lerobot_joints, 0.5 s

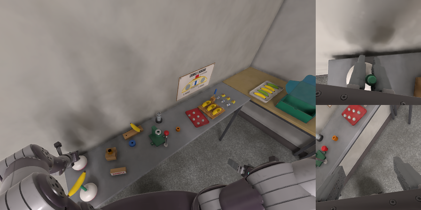R joints 87 30 20 132 93 47 21, 233 -435 215, 73 1 -69, -26 -92 -28, 94. L joints 41 15 86 58 132 24 24, 448 432 107, 64 15 -75, 23 -97 0, 16. Torso joints 782. Base. Camera 22 -10 881, 71 -9 -70, -12 -99 0
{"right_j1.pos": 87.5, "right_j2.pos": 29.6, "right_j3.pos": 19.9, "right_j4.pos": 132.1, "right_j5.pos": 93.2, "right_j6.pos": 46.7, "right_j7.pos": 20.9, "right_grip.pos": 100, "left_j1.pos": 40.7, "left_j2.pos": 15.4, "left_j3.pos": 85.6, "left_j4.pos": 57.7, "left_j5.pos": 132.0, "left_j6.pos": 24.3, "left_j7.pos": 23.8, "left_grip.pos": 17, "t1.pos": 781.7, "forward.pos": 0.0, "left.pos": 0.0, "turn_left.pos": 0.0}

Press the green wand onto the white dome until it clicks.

{"right_j1.pos": 87.5, "right_j2.pos": 29.6, "right_j3.pos": 19.9, "right_j4.pos": 132.1, "right_j5.pos": 93.2, "right_j6.pos": 46.7, "right_j7.pos": 20.9, "right_grip.pos": 100, "left_j1.pos": 40.6, "left_j2.pos": 17.7, "left_j3.pos": 86.4, "left_j4.pos": 55.3, "left_j5.pos": 133.3, "left_j6.pos": 24.7, "left_j7.pos": 22.5, "left_grip.pos": 0, "t1.pos": 781.7, "forward.pos": 0.0, "left.pos": 0.1, "turn_left.pos": 0.0}
